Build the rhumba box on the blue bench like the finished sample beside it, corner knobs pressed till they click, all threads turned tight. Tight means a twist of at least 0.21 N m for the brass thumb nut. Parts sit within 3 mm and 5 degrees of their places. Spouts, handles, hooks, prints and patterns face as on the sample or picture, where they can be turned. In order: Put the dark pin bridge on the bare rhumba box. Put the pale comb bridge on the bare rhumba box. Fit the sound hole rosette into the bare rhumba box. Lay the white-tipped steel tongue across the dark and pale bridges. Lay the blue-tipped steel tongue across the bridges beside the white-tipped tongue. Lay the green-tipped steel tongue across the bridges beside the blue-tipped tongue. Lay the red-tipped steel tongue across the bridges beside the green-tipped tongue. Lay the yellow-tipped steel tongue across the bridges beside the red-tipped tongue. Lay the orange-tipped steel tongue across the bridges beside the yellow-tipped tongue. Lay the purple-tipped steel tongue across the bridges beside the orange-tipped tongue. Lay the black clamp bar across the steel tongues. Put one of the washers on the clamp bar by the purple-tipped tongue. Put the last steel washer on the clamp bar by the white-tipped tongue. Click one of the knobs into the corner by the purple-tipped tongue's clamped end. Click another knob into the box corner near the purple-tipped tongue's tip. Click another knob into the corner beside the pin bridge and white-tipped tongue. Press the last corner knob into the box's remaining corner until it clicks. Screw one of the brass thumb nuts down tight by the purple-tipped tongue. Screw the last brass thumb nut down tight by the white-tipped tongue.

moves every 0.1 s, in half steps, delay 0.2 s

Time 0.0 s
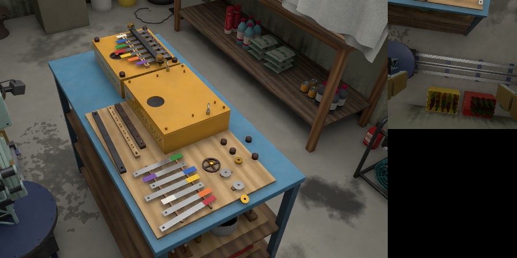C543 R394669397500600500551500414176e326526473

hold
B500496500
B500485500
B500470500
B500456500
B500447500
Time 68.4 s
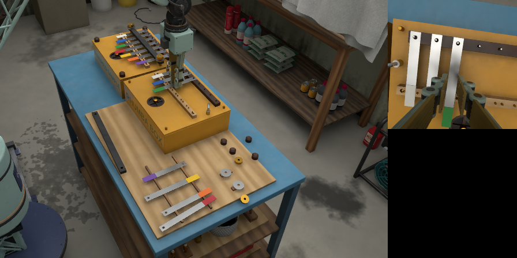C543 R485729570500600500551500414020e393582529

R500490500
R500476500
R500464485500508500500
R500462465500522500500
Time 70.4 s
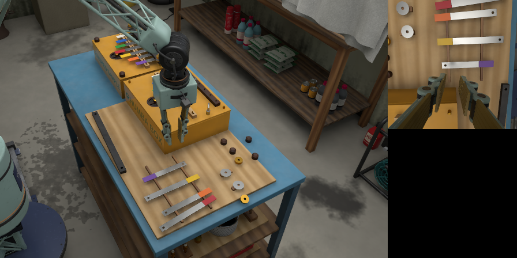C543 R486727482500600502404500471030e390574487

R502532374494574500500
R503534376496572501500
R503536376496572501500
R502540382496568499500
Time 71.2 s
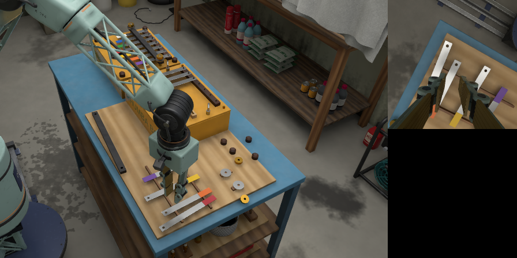C543 R487741433500600502425498566030e398583461

R500534466496520499500
R501526483496510499500
R502516493
hold
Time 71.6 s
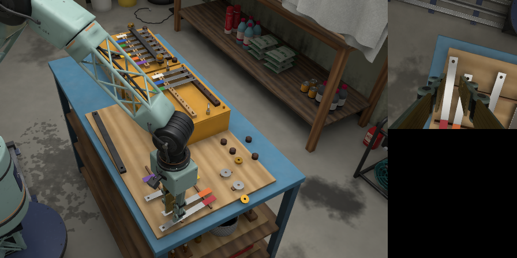C543 R487748423500600501440499580030e402588453

R500502500
hold
hold
R500516500
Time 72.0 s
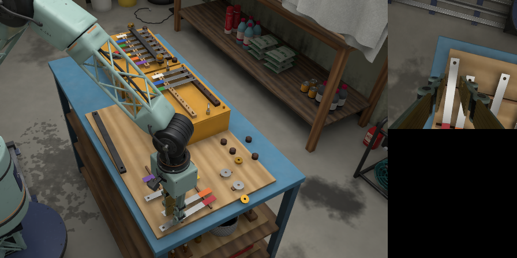C543 R488750423500600500441500581030e403588453

R500532500
R500540500
R500532500
R500518500
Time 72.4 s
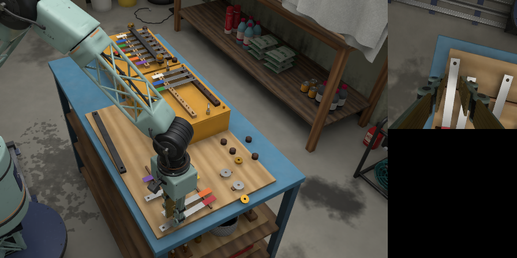C543 R488754423500600500441500581030e404590453

R500508500500500500483
hold
hold
hold
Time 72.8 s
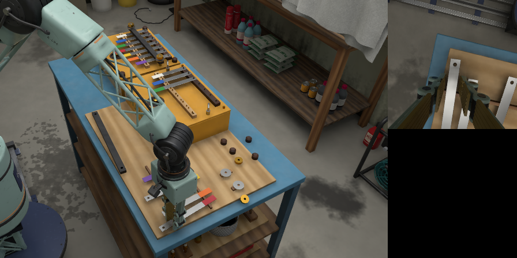C543 R488757423500600500441500581028e407592452

hold
hold
R500498500500500500492
R500484500
R501466502500498500500
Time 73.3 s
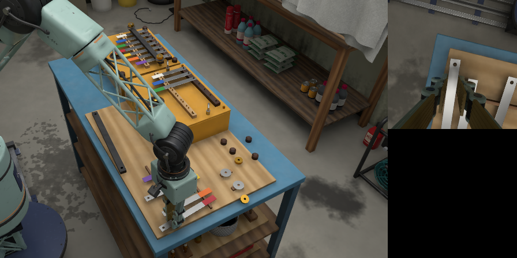C543 R488757423500600500441500581020e407592452

R502442514500490500500
R503428532500480500500
R504418561500464500500
R507422586500450500500
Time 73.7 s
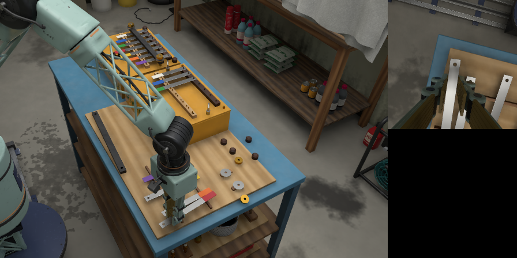C543 R488751424500600500439500579019e404589454

R511434605501438502500
R511444614501432502500
R512456617503428503500
R510460622502426501500
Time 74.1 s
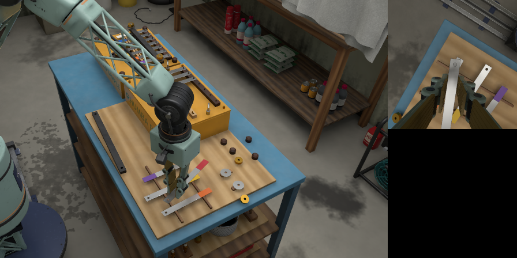C543 R489737437501600499420502560019e396580465

R512468624504424501500
R511470626504424501500
R513476628504424501500
R513480628504424501500
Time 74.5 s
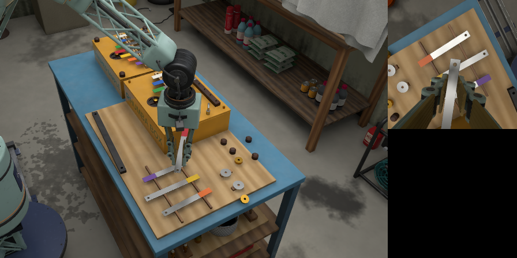C543 R491727465500600498400500505019e393577478

R513484628502424501500
R511484628502422501500
R512488630504422501500
R513490628504422501500
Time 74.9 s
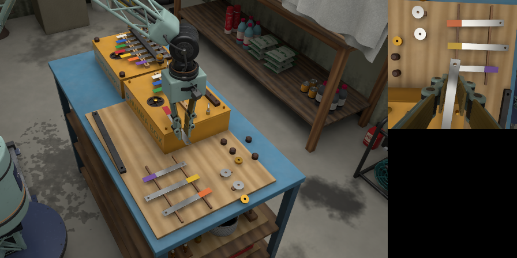C543 R493722487500600498409499458019e393576491

R513494628504424501500
R513496628504424501500
R511498628504422501500
R513502628504422501500
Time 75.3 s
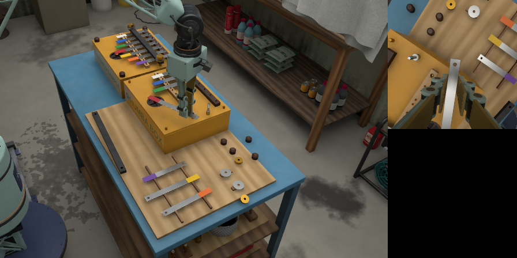C543 R496719517500600498451498413019e394577503

R512506624504426499500
R512508616504430499500
R510510602504438499500
R509514587504448499500
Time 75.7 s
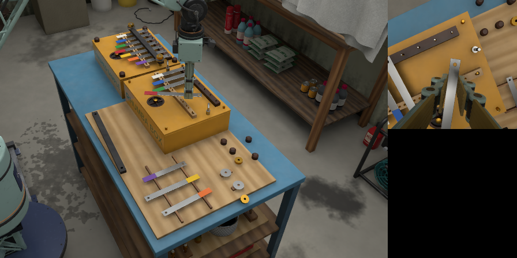C543 R498719543499600498504498400019e397581516

R508516569504460501500
R507518550504470499500
R505518530502480499500
R501516516502490499500
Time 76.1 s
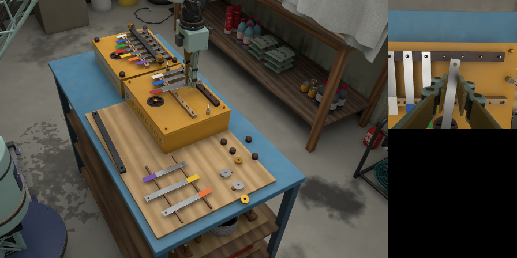C543 R500722562500600499542499409019e400586526

hold
hold
hold
hold
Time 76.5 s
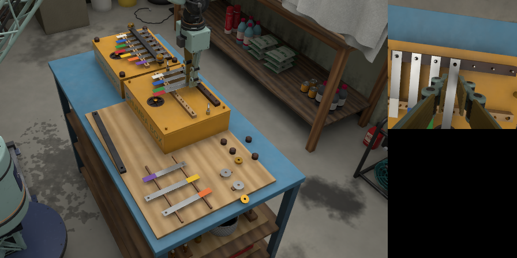C543 R500725566500600499550500414019e402588528

R500506500500498500500
R500510500
R500514500
R500512500
